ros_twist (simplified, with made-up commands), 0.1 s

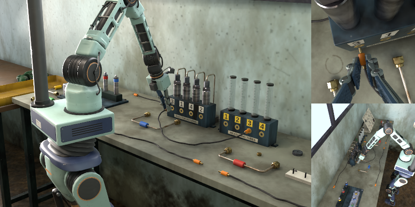R 561 205 68, 38 7 -92, 20 -98 0, 13. Base. Camera -597 -1366 700, 54 78 -30, 82 -57 1

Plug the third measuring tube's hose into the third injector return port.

twist: {linear: {x: 0.052, y: 0.010, z: 0.002}, angular: {x: 0.01, y: -0.03, z: 0.00}}
gripper: {position: 0.000}
cmd_vel: {linear: {x: 0.000, y: 0.000}, angular: {z: 0.00}}
